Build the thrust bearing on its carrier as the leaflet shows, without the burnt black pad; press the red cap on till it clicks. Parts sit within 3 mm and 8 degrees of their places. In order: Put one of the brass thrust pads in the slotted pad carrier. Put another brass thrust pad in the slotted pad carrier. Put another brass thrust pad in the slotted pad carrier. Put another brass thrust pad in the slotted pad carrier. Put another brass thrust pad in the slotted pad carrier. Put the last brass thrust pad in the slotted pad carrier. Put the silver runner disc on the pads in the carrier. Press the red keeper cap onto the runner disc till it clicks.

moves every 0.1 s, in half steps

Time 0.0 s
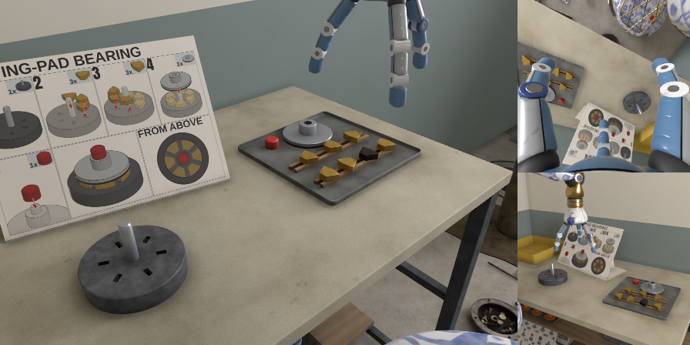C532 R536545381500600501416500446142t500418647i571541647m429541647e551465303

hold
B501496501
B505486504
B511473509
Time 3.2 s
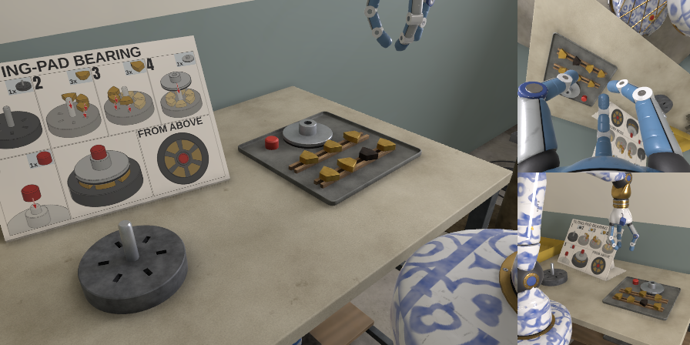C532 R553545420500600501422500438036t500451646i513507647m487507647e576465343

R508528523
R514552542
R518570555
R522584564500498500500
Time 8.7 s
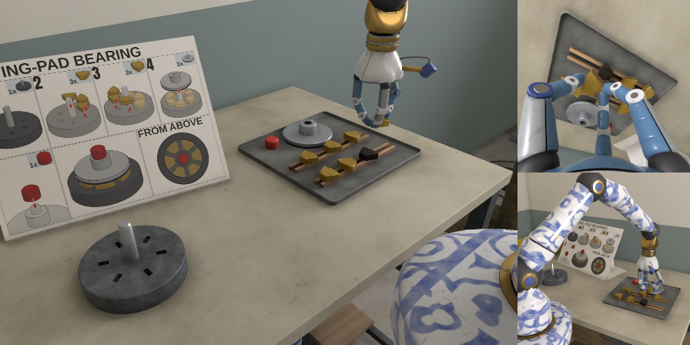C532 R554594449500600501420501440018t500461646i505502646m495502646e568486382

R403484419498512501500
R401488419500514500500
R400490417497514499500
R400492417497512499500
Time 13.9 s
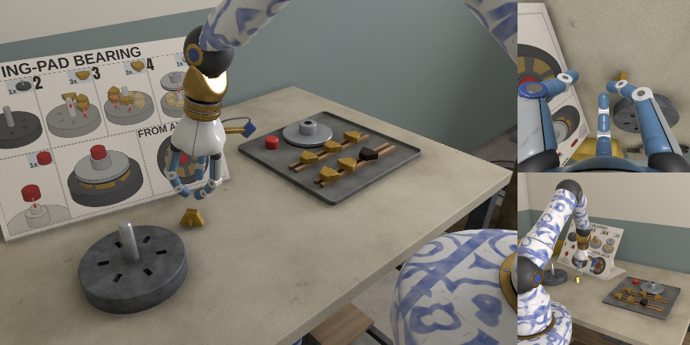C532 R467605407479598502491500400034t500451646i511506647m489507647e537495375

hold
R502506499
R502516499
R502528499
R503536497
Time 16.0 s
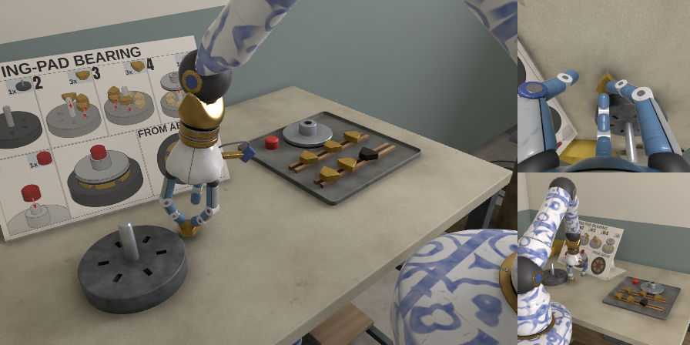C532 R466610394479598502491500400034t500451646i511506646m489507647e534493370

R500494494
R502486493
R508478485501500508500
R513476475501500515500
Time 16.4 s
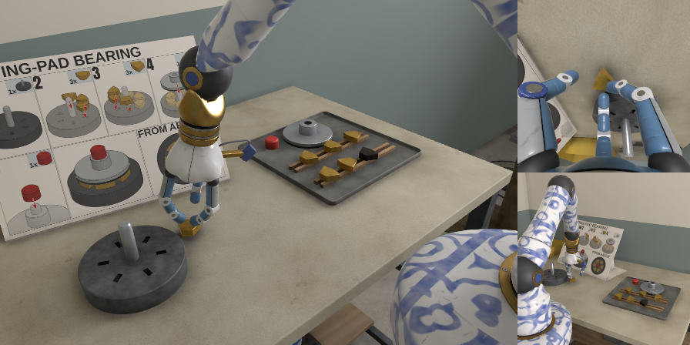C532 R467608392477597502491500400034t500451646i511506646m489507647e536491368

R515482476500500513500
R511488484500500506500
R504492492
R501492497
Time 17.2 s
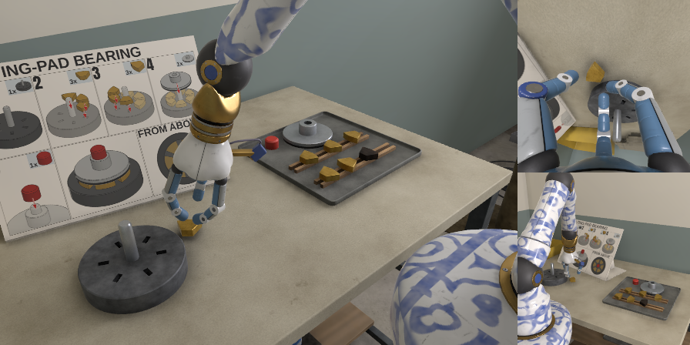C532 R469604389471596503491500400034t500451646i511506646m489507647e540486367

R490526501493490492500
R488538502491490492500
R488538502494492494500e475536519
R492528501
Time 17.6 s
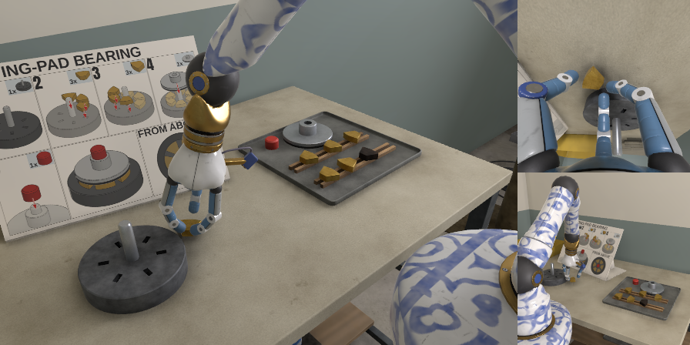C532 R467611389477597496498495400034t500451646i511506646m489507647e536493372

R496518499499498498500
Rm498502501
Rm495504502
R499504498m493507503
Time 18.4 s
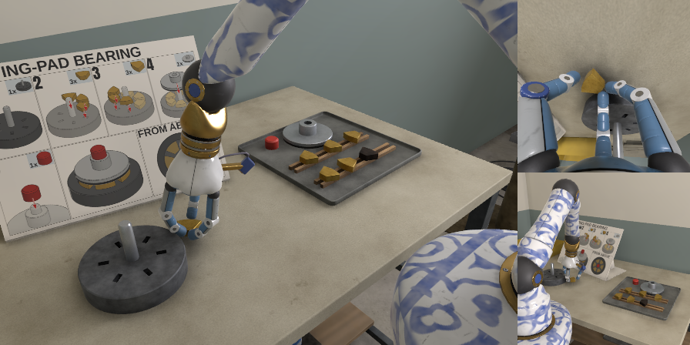C532 R466613389477597495498495400027t500454646i509505647m493503645e535495372

Rt500505500i496498500m497503501
R499504498t500505500i496498500
Rt500505500i495498500
Rt500505500
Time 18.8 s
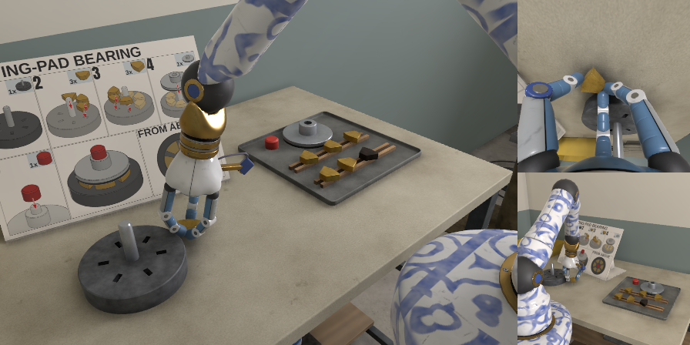C532 R466613389477597495498495400021t500459647i506504648m493503644e534495372

Rt500505499i493496495m503500499
Rt500510498i487492490m510496495
Rt500515496i481489485m516492490
Ri482489486m514493491
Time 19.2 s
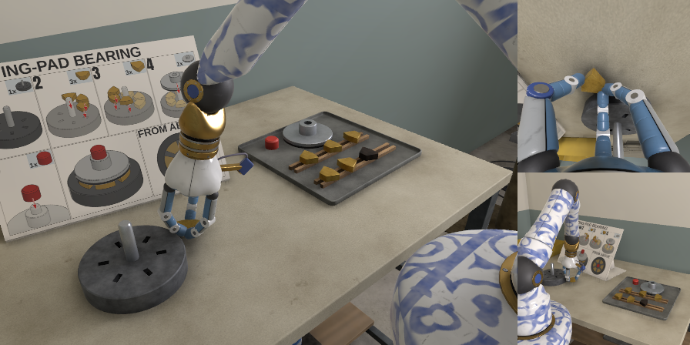C532 R465613389477597495498495400018t500461646i505503646m494502643e534495372

Rt500516496i481489486m515493491
hold
Rt500493500i498499498m496504503
Rt500487500i504502500
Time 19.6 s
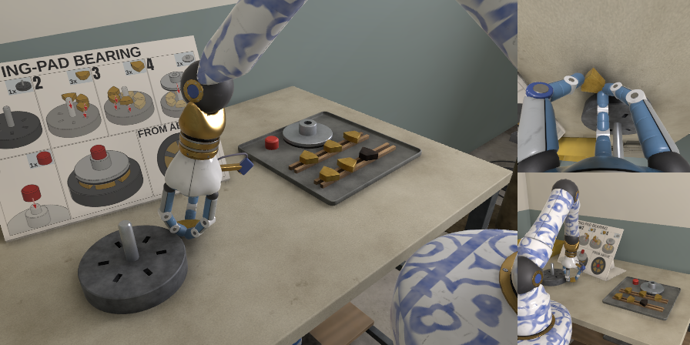C532 R465613389477597495498495400021t500458646i506503646m494502644e534495372

Rt500486500i504503500
Rt500489500i504503500m494506504
Rt500499500i504503500m493509504
Rt500504500m493510504
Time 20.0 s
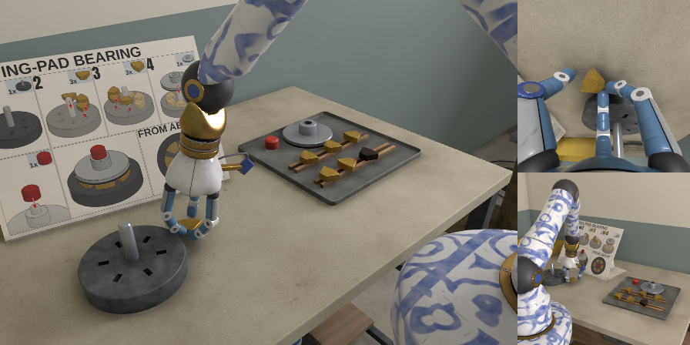C532 R466613389477597495498495400033t500447646i511506646m493503645e534495372

Rt500505500m494511504
Rt500503500m494511504
Rt500502500m494511504
hold
Rm493510504
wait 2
R498506494t500505500i496498500m502499501
R498510494
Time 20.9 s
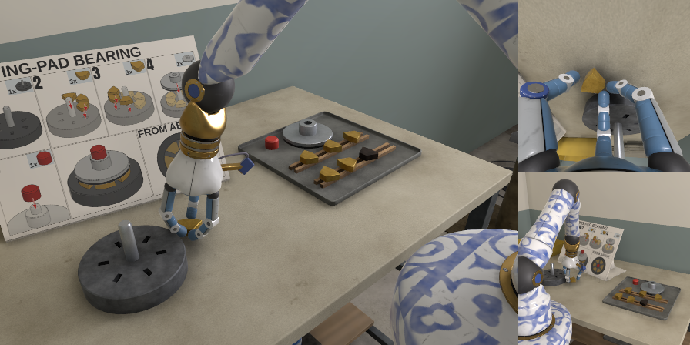C532 R465613389477597495498495400027t500454647i511506647m494503645e534495372

Rt500505500i496498500m497502501
Rt500505500i496498500
Rt500501500i496497500
Rt500499500i495497500m496504502
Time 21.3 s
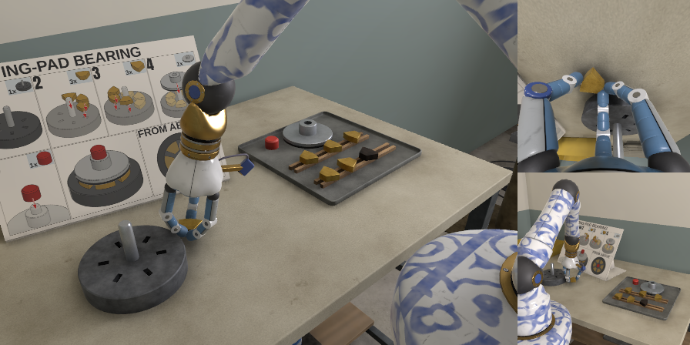C532 R466614389477597495498495400022t500457647i507504647m494502644e534495372

Rt500504499i495497497m501501500
Rt500511498i489494492m508497496
Rt500517496i483491486m514493491
Ri482491486m515493490
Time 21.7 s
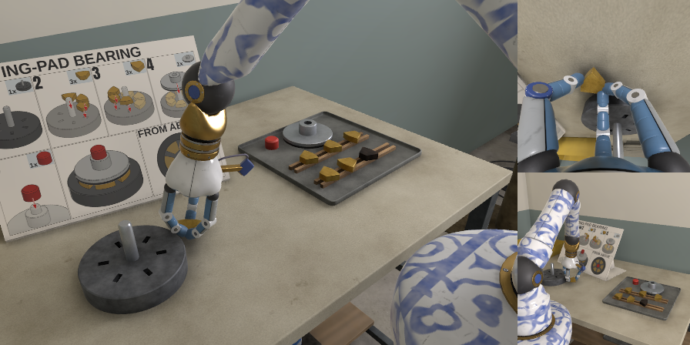C532 R465614389477597495499495400018t500460646i506502646m495501643e534495373

Rt500515496i482491487m515493490
Rm515493491
hold
R502502499
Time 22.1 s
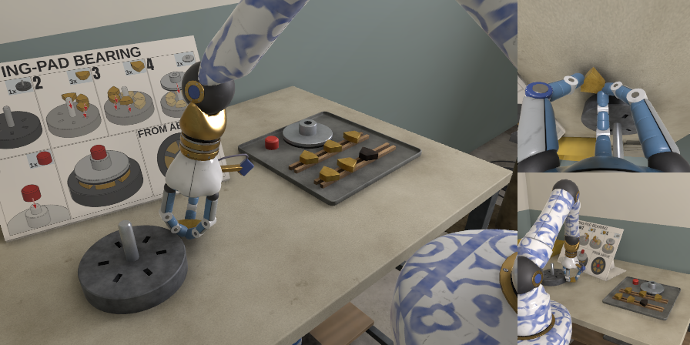C532 R465614389477597495499495400018t500460646i506502646m495501643e534495373

R503498501
R503488501
R503478501
R503480501t500515496
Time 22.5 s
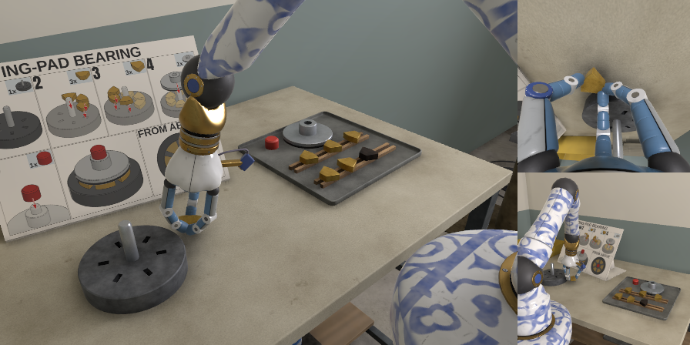C532 R466611389477597495498495400018t500460646i506502646m496501644e535494372

R503484503
R501488502
R501490502
R500494500
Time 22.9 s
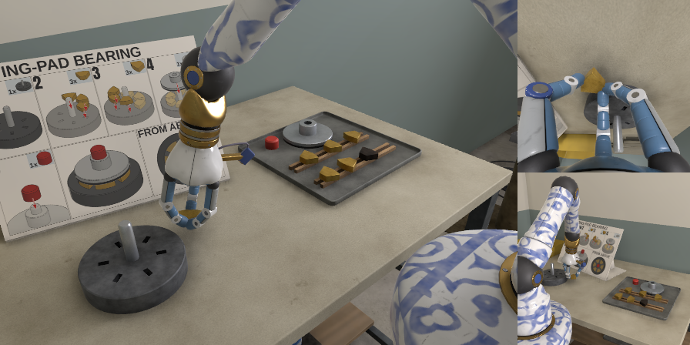C532 R466609389477597495498495400018t500460646i506502646m496501644e536493371

hold
hold
R500494500
R500486500
R502470499
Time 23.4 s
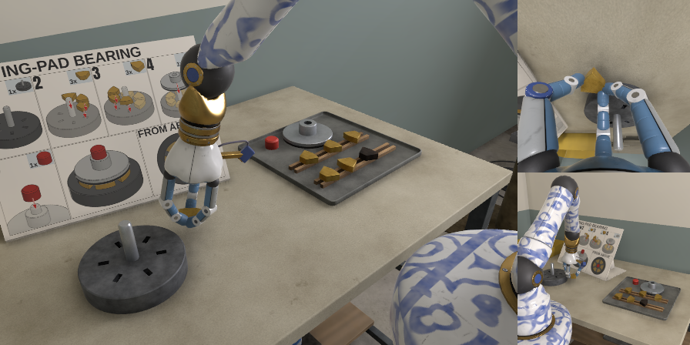C532 R466607389477597495498495400018t500460646i506502646m496501644e537492371

R502454499500502500500
R502426499500508500500
R495406497498516501500
R465420476498522501500
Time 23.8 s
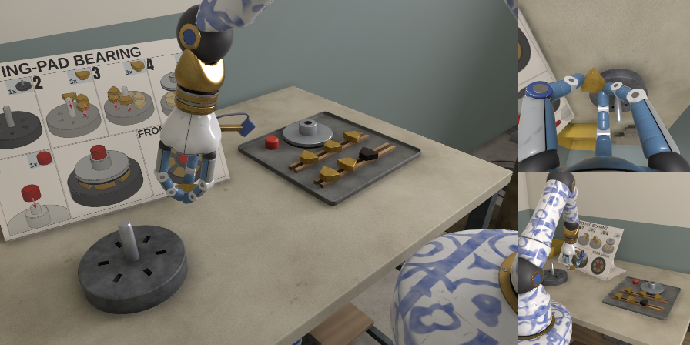C532 R466593389477597497492495400018t500460646i506502646m496501644e542485366

R432450455498526501500
R424482450498522501500
R437506456499514503500
R461530471501508502500
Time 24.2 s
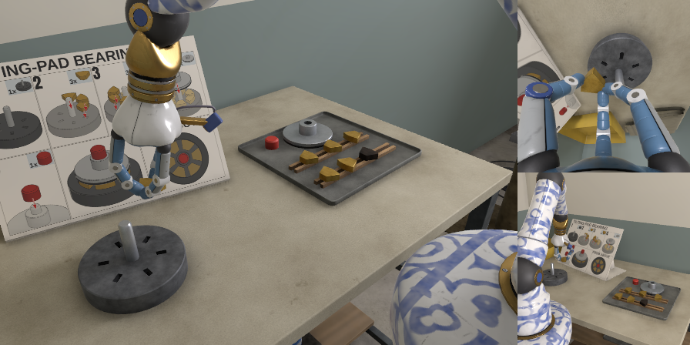C532 R452587380476597499477493403018t500461646i506502646m496501644e534486359

R482550483
R494556489
R499554492
R501540496
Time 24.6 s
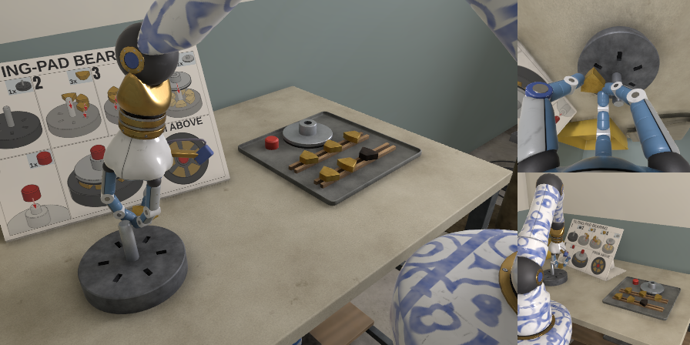C532 R449599377476597499476493403018t500461646i506502646m496501644e529491360

R499526498
R499516498
R501510497
R502504499
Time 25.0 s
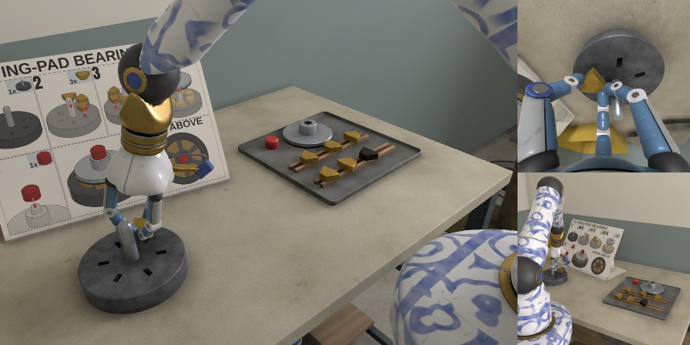C532 R449603376475597500476493403018t500461646i506502646m496501644e527493360

hold
R500500500
hold
R500500500
R500506500
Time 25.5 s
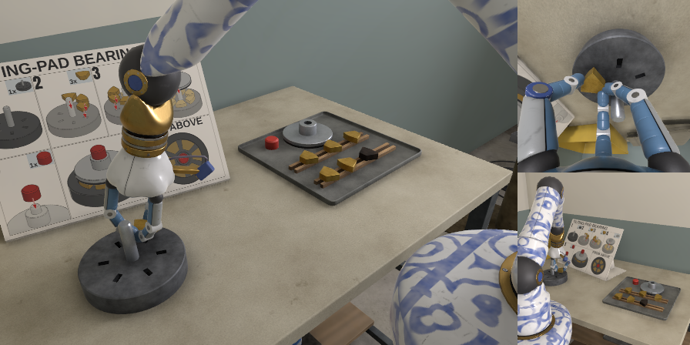C532 R449604376475597500476493403018t500461646i506502646m496501644e527493360

R501512502
R501512502
R502508499
R502506499
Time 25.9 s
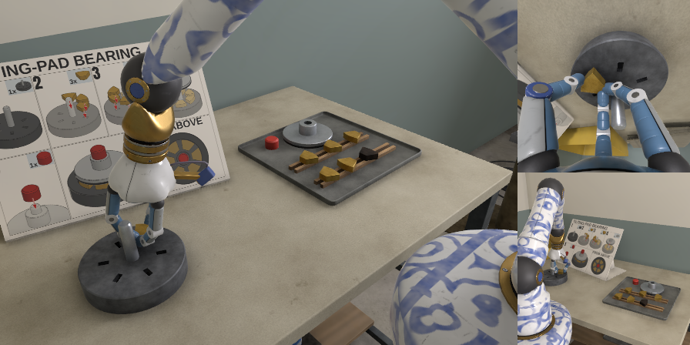C532 R449606376475597500476493403018t500461646i506502646m496502644e526494361

R500506500
hold
R500500500
hold
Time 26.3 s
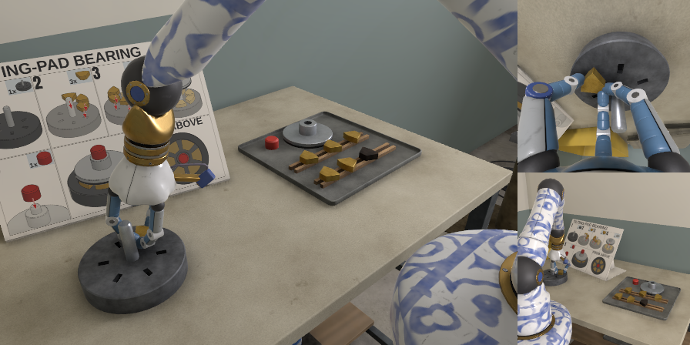C532 R449607376475597500476493403018t500461646i506502646m496502644e526495361

hold
R500500500t500488500i504503500m494504502
Rt500487500
Rt500486500i504503500m494504502
Rt500495500i504503501m496503502
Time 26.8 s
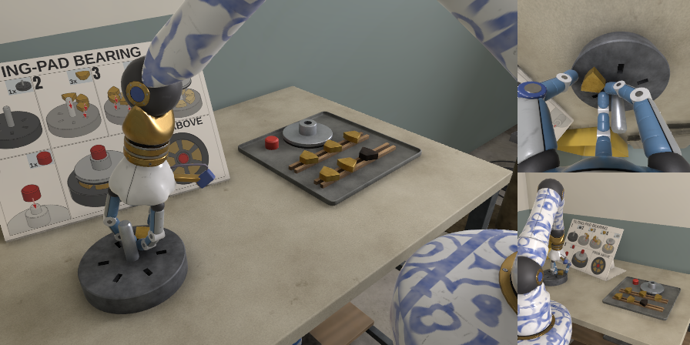C532 R449607376475597500476493403032t500448646i509505646m491505646e526495361

Rt500502500
Rt500504501
hold
hold
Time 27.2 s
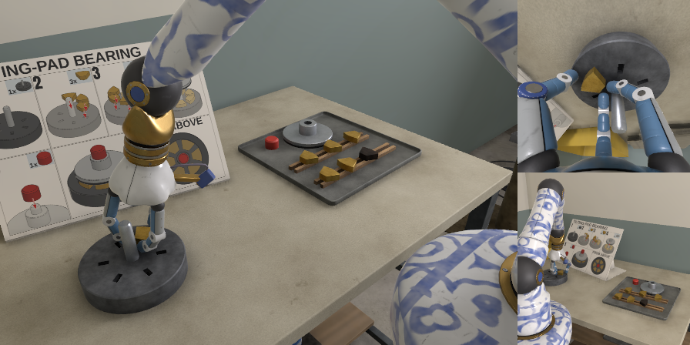C532 R449607376475597500476493403035t500451647i512507647m489506647e526495361

Rt500501500
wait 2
R500494500
R500484500
R501466502e509482489
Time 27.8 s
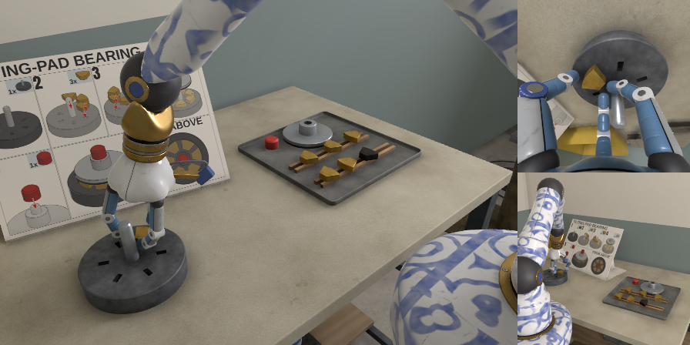C532 R449605376475597500476493403034t500451647i512507647m489506647e526494361

R503444503499500498500
R506416504
R515402514499502498500
R548430535499508496500
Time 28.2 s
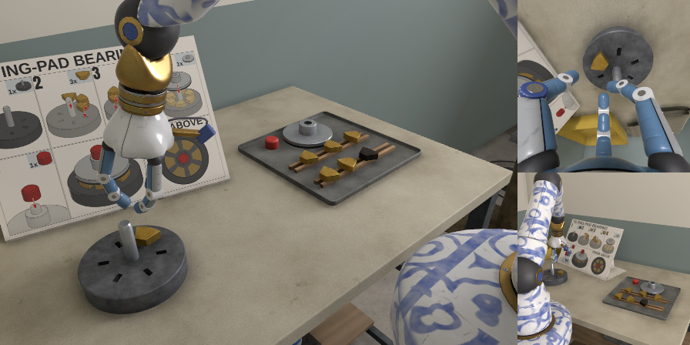C532 R452587379476597500474494404034t500451647i512507647m489506647e532486358

R580470557500516494500
R599498568499522492500
R603510569499524490500
R603514567498526488500
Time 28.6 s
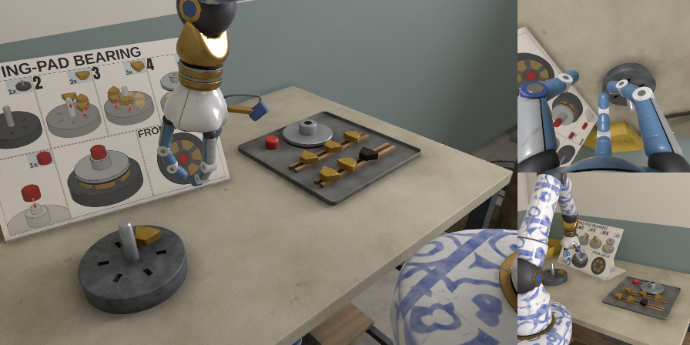C532 R473587393482598503459495409034t500451647i512507647m489506647e543480359

R603514567498526488500
R603514567498526488500
R603514567496524489500
R601514567496524489500
